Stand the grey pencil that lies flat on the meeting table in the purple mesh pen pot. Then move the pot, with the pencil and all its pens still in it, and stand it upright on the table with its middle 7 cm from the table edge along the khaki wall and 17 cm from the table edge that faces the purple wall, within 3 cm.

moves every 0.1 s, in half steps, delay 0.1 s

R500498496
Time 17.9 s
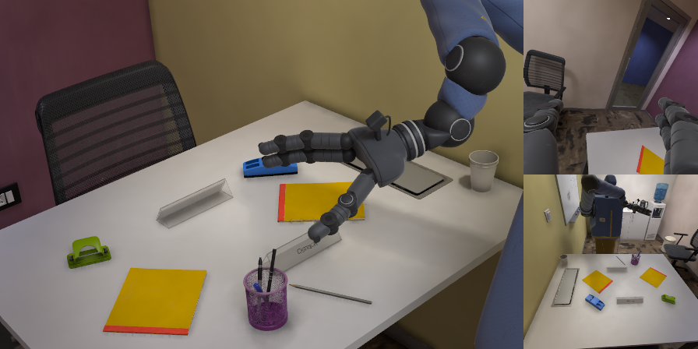C530 R504652509407522469465476590152t500408677i515590678m485590678e576593638

hold
hold
R501500498
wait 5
R501500498t500501500i500499500m500499500
R507514511498502492500t500509500i500491500m500491500
R514530527496502484500t500512500i500488500m500488500
R522544545492504477500t500511499i500489499m500489499
R526556559492506470500t500508499i500490499m500490499
R529564565491508464500t500506500i500489500m500489500
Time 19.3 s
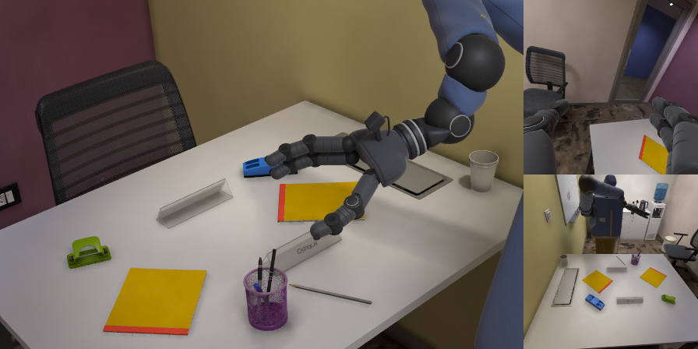C530 R506658515409530470464483592135t500420677i515578678m485578678e578596645

R531568566491508464500t500506500i500488500m500488500
R530570568491510464500t500506500i500488500m500488500
R530570568492512463500t500507500i500488500m500488500
R530570568493514461500t500508500i500488500m500488500e547532558
R530570568494514462500t500509500i500488500m500488500e548530553
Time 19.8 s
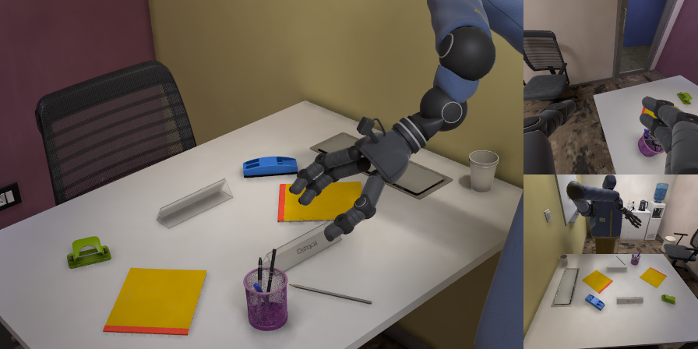C530 R514677534420554474470502595107t500430677i515560678m485560678e589607662

R528568567493514464500t500509500i500488497m500488497e547534550
R530570568495516465500t500509500i500488491m500488491e540538546
R530570568496516463500t500510500i500487484m500487484e537534540
R527570569498518464500t500510500i500488486m500488486
R526568566498518464500t500511494i500489491m500489491
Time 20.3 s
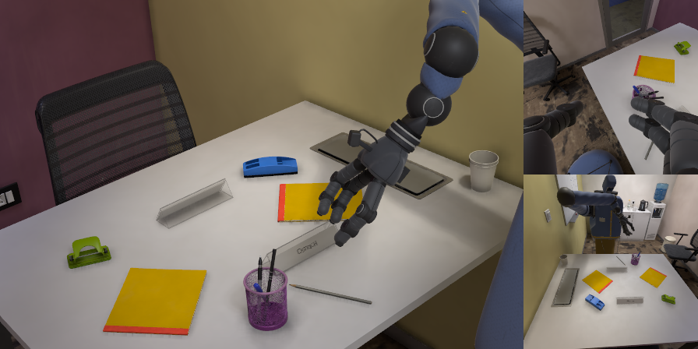C530 R523697554438576479486515598072t500445677i515539669m485539669e600615675

R529572565500518465500t500512489i500490497m500490497
R527574562500520465500t500512484i500494499m500494499
R522576557501522466500t500512488i500495500m500495500
R520580549503522467500t500509493i500496500m500496500
R515582541505522468500t500507498e481500489
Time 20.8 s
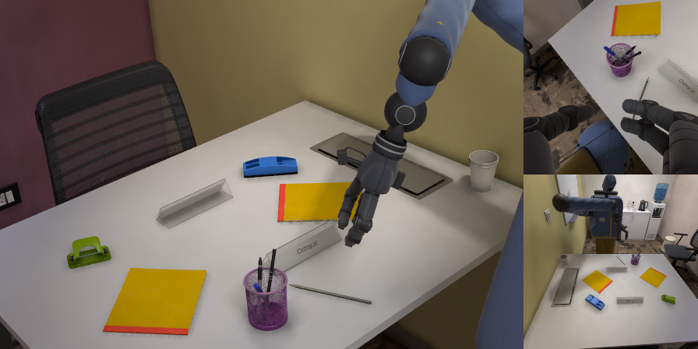C530 R531719573464592487512518598036t500466660i515525660m485525660e603626681

R512584535505520468500t500505499i500498500m500498500e472478472
R511586529507522467500t500505500e456496472
R509590521506522469500e444522472
R505590515507520472500t500505499i500498499m500498499e440504463
R504580509506516478500t500501500i500499500m500499500e446502462
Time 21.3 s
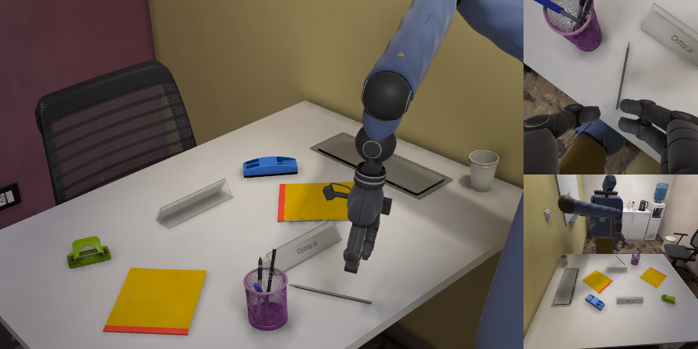C530 R534741581488599495532508594026t500474659i515522660m485522660e595626676

R501566503506512485500t500503499i500497499m500497499
R501554498504506493500t500501501i500501501m500501501
R500540500502502497500
R501522498
hold
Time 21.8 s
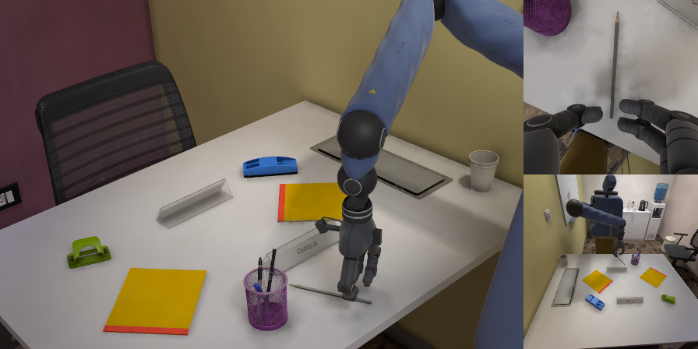C530 R535759584500600500542500591022t500477659i515522660m485522660e584631670

hold
hold
hold
hold
R499496497
hold
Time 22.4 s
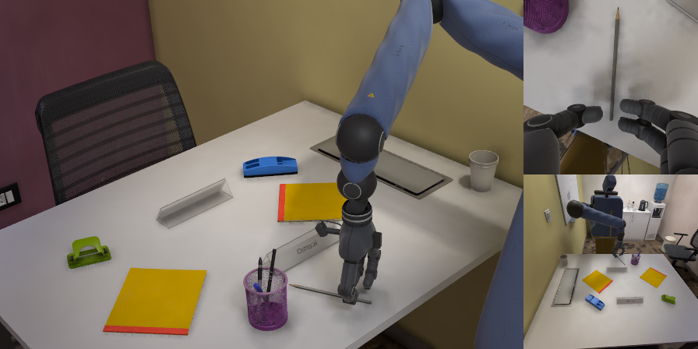C530 R535759583500600500542500591023t500477659i515522660m485522660e584631670

hold
R499498497
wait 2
R501500498
R503504499
R504508500
R504510500
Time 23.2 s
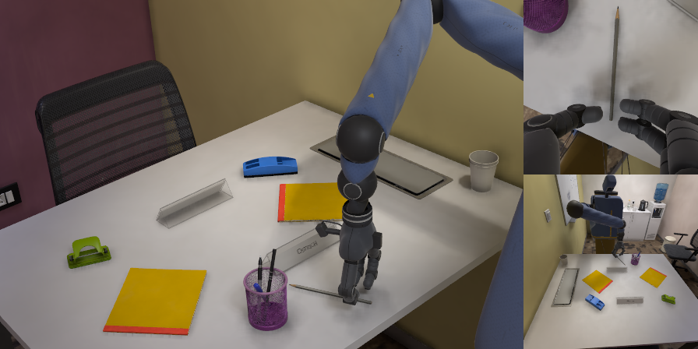C530 R535760583500600500542500591023t500477659i515522660m485522660e584631670

R503508502500498500500
R503508499
R501508498
R501508498
R501508498
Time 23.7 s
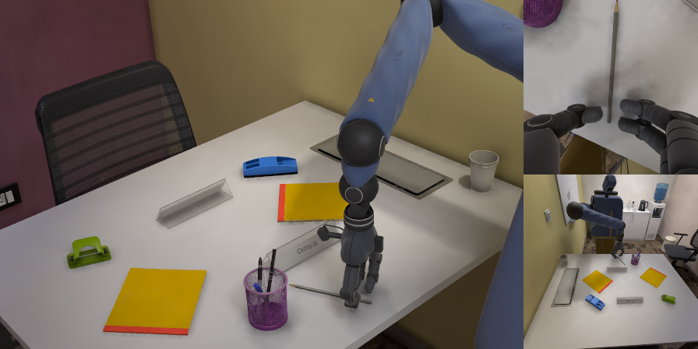C530 R536762584500600500541500591023t500477659i515522660m485522660e584634671

R499508497
R499508497
R499508497
R501508498
R501506498
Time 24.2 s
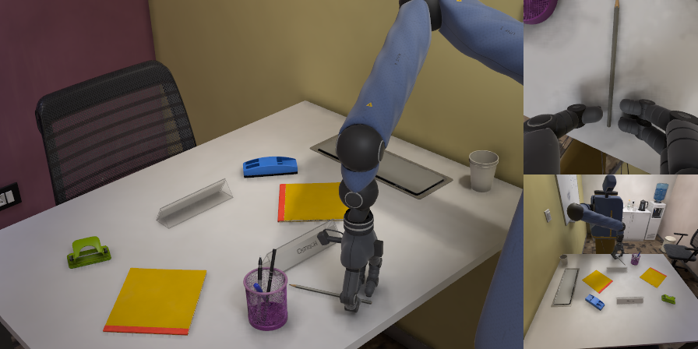C530 R536765584500600500541500591023t500477659i515522660m485522660e583636671

R501506498
R499498497
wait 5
Rt500504500i500496500m500495500
Rt500505500i500495500
Ri500495500m500495500
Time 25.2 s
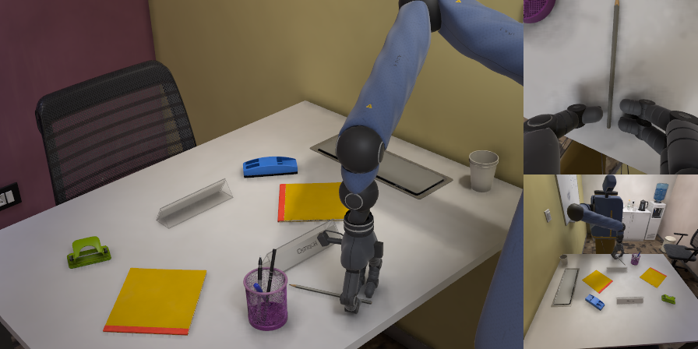C530 R536765584500600500541500591019t500479659i515521660m485520660e583636671

Rt500504500i500495500m500495500
Ri500495500m500495500
Rt500503500i500495500m500495500
Rt500504500i500495500m500495500
Rt500504500i500495500m500495500
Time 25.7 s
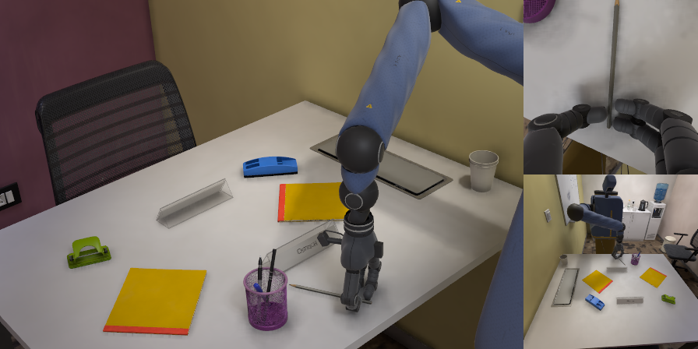C530 R536765584500600500541500591006t500484659i515513660m485513660e583636671

Rt500504500i500495500m500495500
Rt500504500i500496500
Rt500501499i500499499m500499499
Rt500502497i500498498m500498498
hold
Rt500503498i500497499m500497499
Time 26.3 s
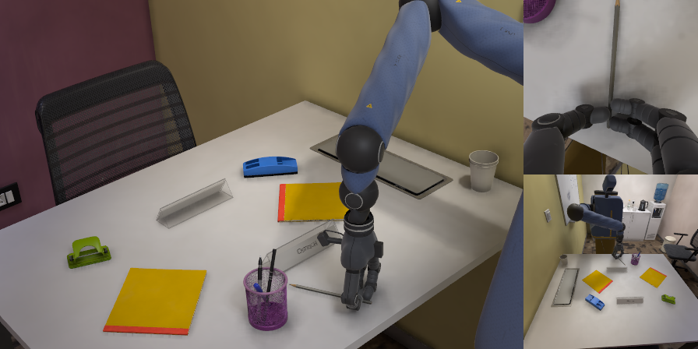C530 R536765584500600500541500591000t500487659i515509660m485509660e583636671

hold
Ri500498499
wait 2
R501490498
R501480498
R499470497
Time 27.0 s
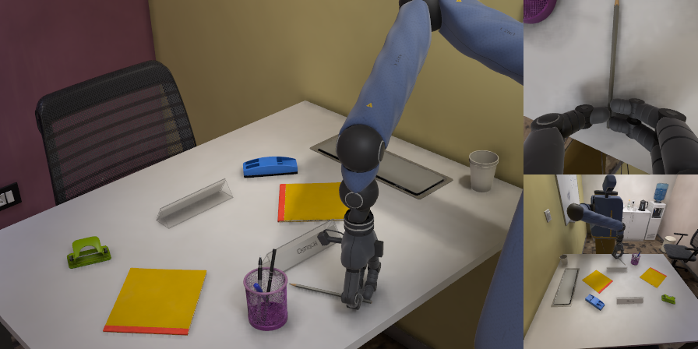C530 R536764584500600500541500591000t500487659i515508660m485508660e583636671

R499462497498502499500
R498442499490508497500
R497420498481514496500
R492402498472524493500
R489394496463530488500e589496554
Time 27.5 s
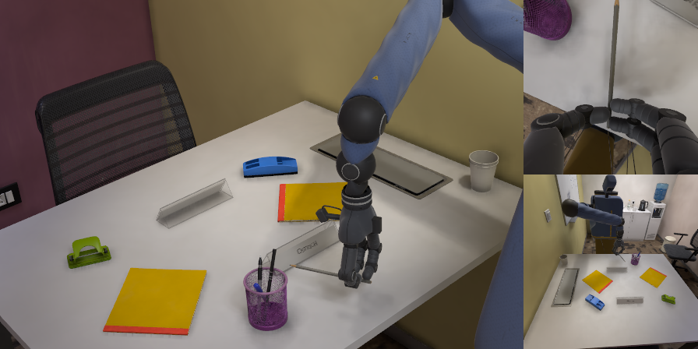C530 R535749584501600491547508588000t500487659i515508660m485508660e591630675

R480394491458532485500
R474396485457532482500
R466402478457530478500
R459408471459530476500
R452414467458530473500
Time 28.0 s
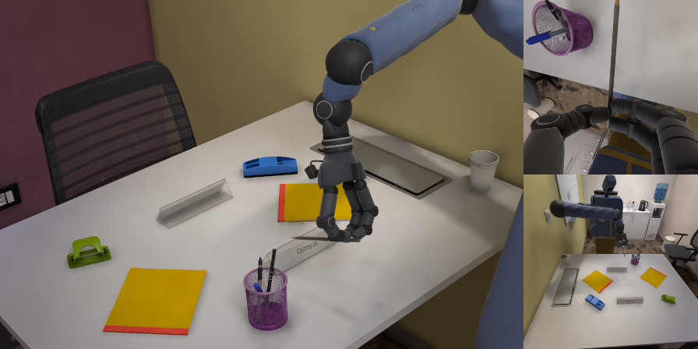C530 R529722579509589455572526564000t500487659i515508660m485508660e608632686

R448418463458528473500
R440422456459526471500
R434426450458524469500
R426432443459522467500
R425438442460520465500
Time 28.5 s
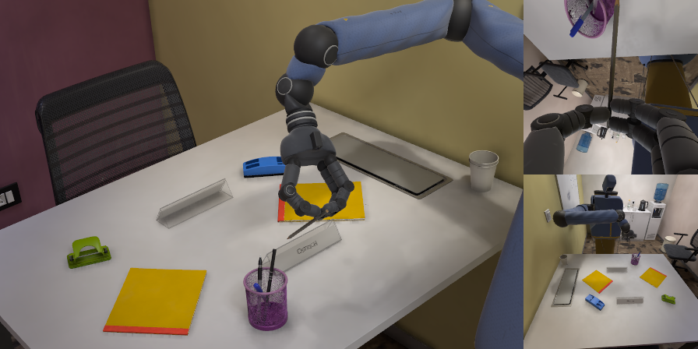C530 R515700568514564424591521535000t500487659i515508660m485508660e604648687

R425446442460518465500
R431462451464514467500
R446494466469512473500
R461522484477508480500
R479540497486506487500
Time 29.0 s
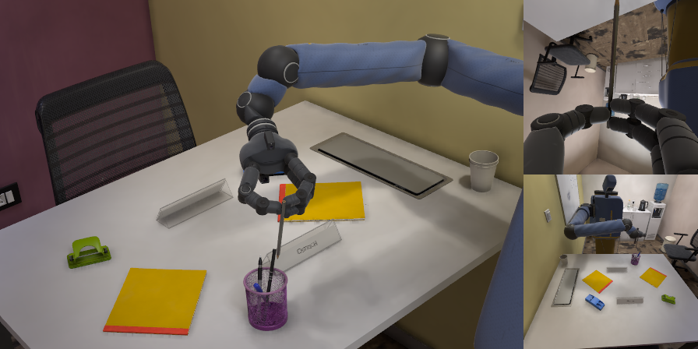C530 R497692556518533407598501519000t500487659i515508660m485508660e590677680

R489538503
R496524502498502499500
hold
hold
hold
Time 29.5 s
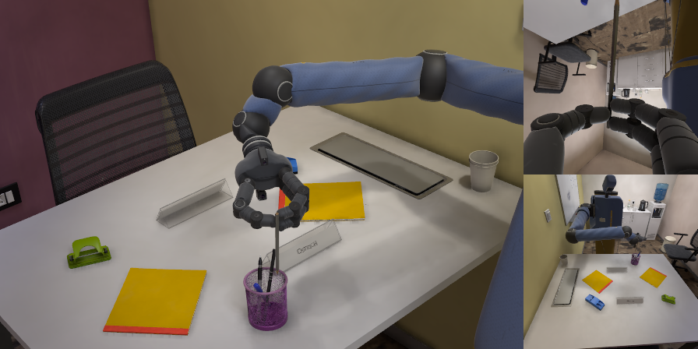C530 R496697557517530406598499518000t500487659i515508660m485508660e590681679

R503516502
R507534508
R504544514
R501550514
R500562516
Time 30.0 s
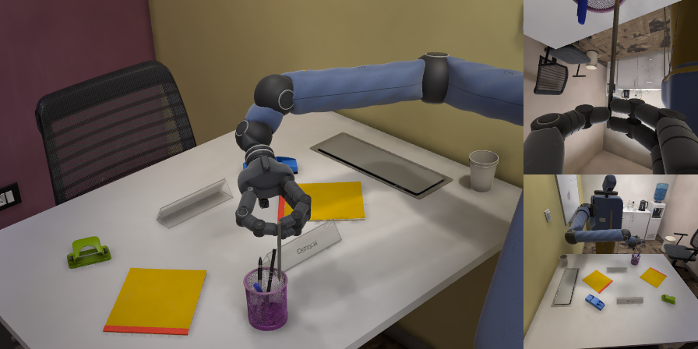C530 R497705560517530406598499518000t500487659i515508660m485508660e592683680

R499572518
R498570520
R497560517
R500546512
R500534507502500501500
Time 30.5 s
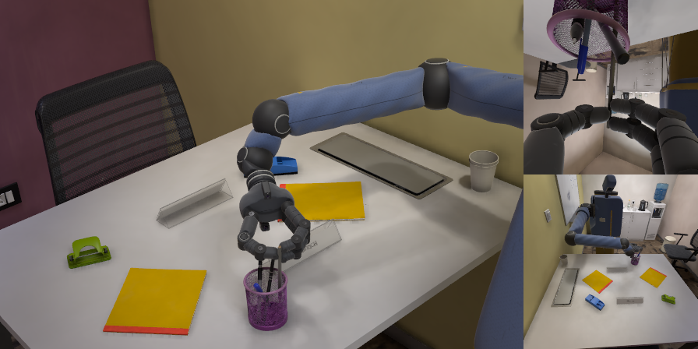C530 R496722565517530406598499518000t500487659i515508660m485508660e593687681

R499526506
R500522504
R500512500
R500504500
hold
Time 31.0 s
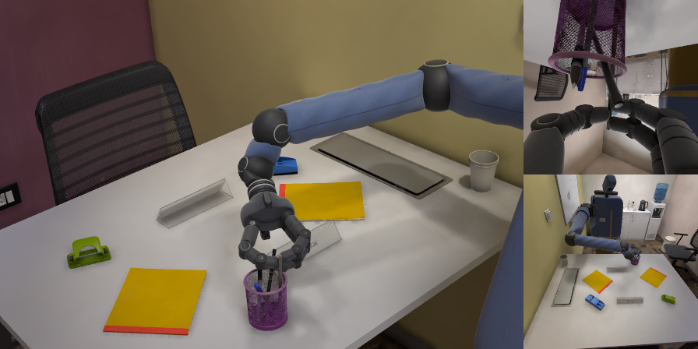C530 R496728567517530406598500518000t500487659i515509660m485508661e594688680

R499500497
R500500496500500500500t500502499i500498499
Rt500501500i500499500m500499500
Rt500499500i500501500m500501500
Rt500498500i500503500m500502500
Rt500496500i500504500m500504500
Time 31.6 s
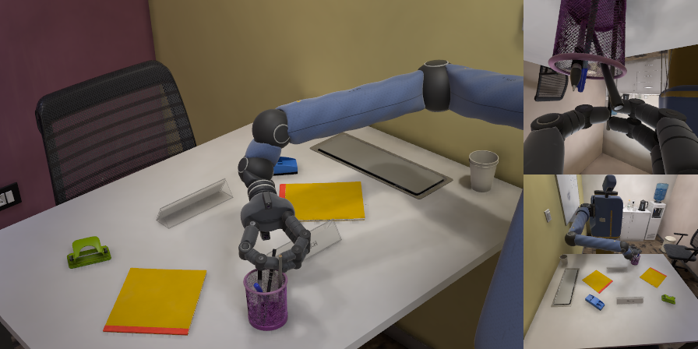C530 R496728567517530406598500518000t500487659i515509660m485509661e594689680

Rt500492500i500509500m500510500
Rt500489501i500512500m500513500
Rt500492500i500510500
hold
Rt500499499
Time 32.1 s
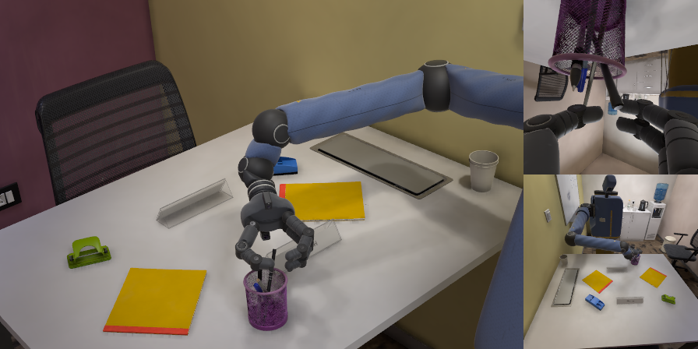C530 R496728567517530406598500518024t500475659i515522660m485522661e594689681

hold
hold
R500496500t500498500i500503500m500503499
R498484508
R495470516504500500500i500502500
R496458523513504498500
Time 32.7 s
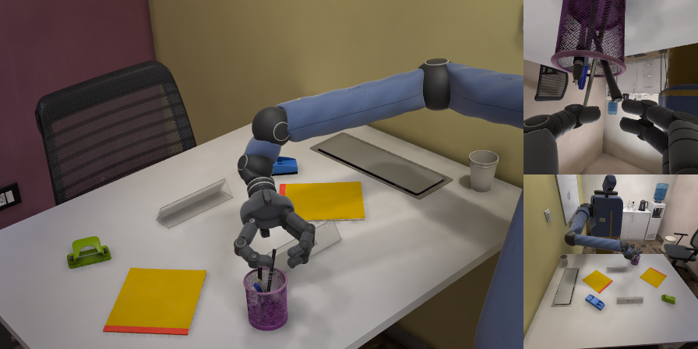C530 R496725569517531406598499518030t500473658i515525660m485526660e594686681

R497452526520508498500t500496500i500504500m500503500
R497452529524512498500t500490502i500512504m500512504
R497458529530514497500t500487510i500519517m500519517
R497466529534514497500t500477518i500524517m500525517
R497474529534516497500t500475514i500520509m500520510
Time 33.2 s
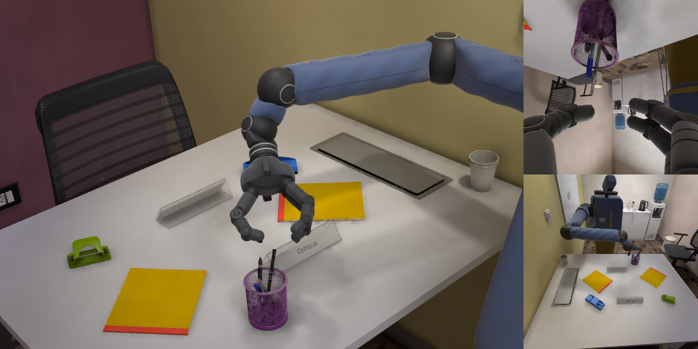C530 R495716576509549413600495508058t500461665i515542672m485542672e597673684

R499480530534516497500t500474507i500520503m500519503
R501486531533518499500i500517501m500517501
R501494526533518499500
R501502522533518499500t500496499e509442501
R501510514533518499500e501444494
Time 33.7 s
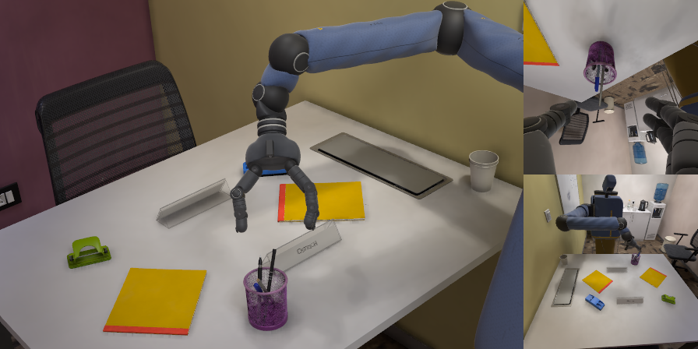C530 R494713585498572431599493489114t500431677i515568678m485568678e601656686

R500516507532520500500t500498500
R498520499530520501500
R499522495525516501500
R497526489521512500500
R496526486515510502500
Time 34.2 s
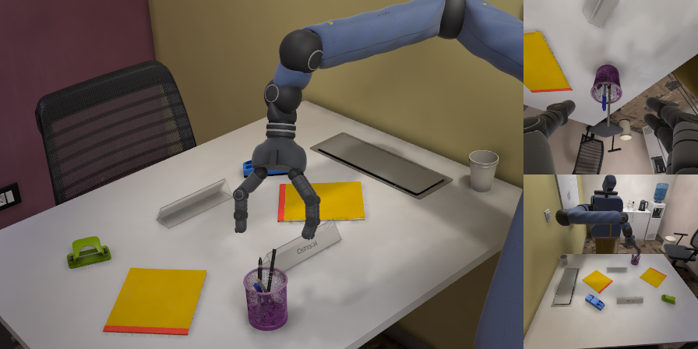C530 R494720587487588454596499471118t500429676i515569678m485569678e599645684

R497518489
hold
hold
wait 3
R499498495
hold
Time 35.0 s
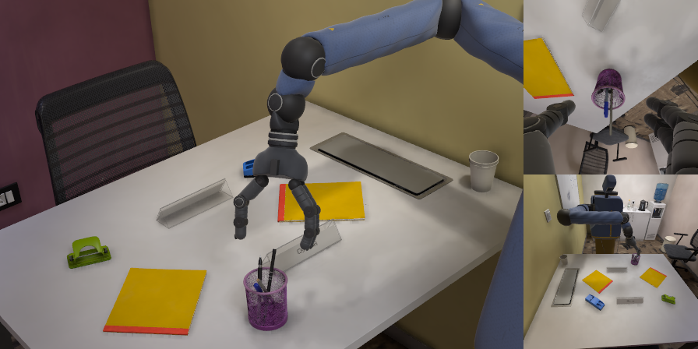C530 R493722586485589457595501469118t500429676i515569678m485569678e598645683

R500498496
hold
hold
R495516485t500505500i500497500m500496500
R487534474t500506500i500496500m500495500
R482554464i500496500m500495500
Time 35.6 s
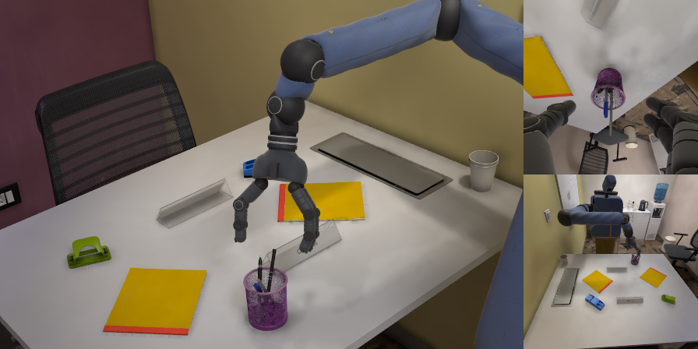C530 R493725584486589457595500469113t500431676i515568678m485567678e597646683

R483560462i500496500m500496500
R487562462t500501500i500496500m500497500
R491556467t500502500i500496500m500495500
R492544474t500503500i500495500m500495500
R493534480t500504500i500495500m500495500e486520492
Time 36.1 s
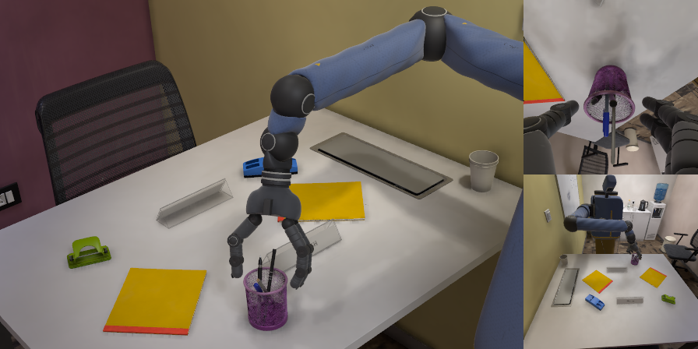C530 R489741575486589457595500469102t500436676i515561678m485560678e588657678

R495526485t500504500i500495500m500495500
R498520487t500503500i500495500m500495500
R498512492t500503500i500495500m500495500
Rt500503500i500495500m500495500
R499498497t500504500i500495500m500495500
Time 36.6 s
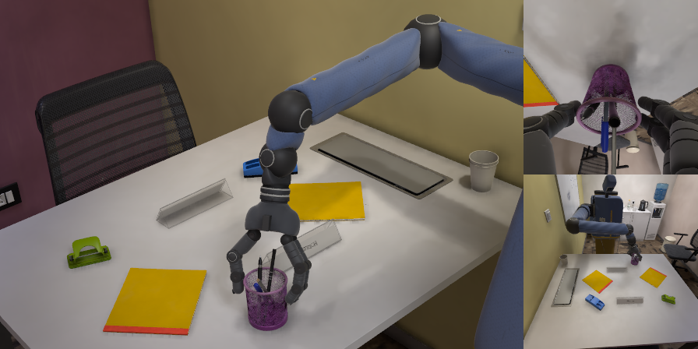C530 R488746573486589457595500469091t500441676i515554678m485554678e586660677

Rt500504500i500495500m500495500
Rt500504500i500495500m500495500
Rt500505500i500495498m500495497
Rt500505500i500495496m500495495
Rt500500501i500501500m500494492
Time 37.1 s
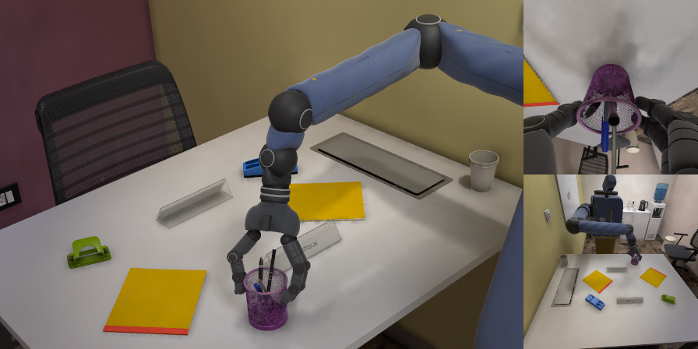C530 R488746572485589457595501469079t500446676i515548677m485545676e586660677

Rt500501500i500497500m500498497
Rt500507500i500493500m500498502
Rt500513499i500489499m500495504
Rt500517498i500487498m500491501
Rm500490499
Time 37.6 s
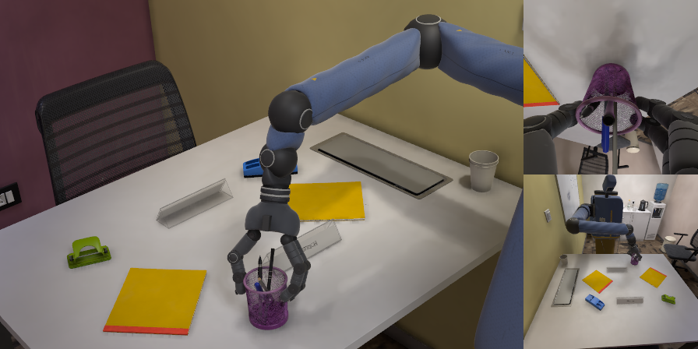C530 R488746572485589457595501469076t500447677i515547677m485544675e586660677

Ri500486497
R501498498m500490498
hold
R500496500
hold
